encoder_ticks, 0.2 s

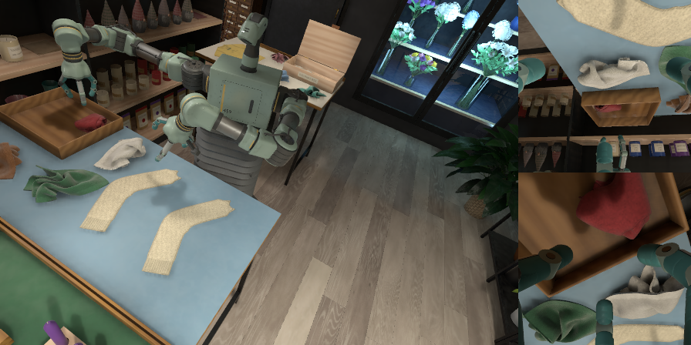R joints 79 106 -61 105 -133 137 28, 238 -600 182, -1 0 -100, -21 98 0, 67, tips 0 -41 147, 36 21 147, -36 21 147. L joints 92 1 -73 87 -102 95 62, 400 -183 210, -24 -48 -84, 96 -1 -27, 117, tips 0 67 147, 57 -33 147, -57 -33 147. Torso joints 281. Base. Camera 1153 143 857, -75 1 -66, -18 96 21
2944,3252,1359,3248,530,3604,2368,67,0,-41,147,36,21,147,-36,21,147,3093,2060,1223,3035,891,3127,2756,117,0,67,147,57,-33,147,-57,-33,147,281,0,0,2048

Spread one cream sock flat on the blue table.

2920,3183,1385,3263,525,3604,2343,46,0,-29,147,26,15,147,-26,15,147,3115,2044,1185,3049,865,3140,2779,100,0,62,147,47,-27,147,-48,-27,147,281,0,0,2048
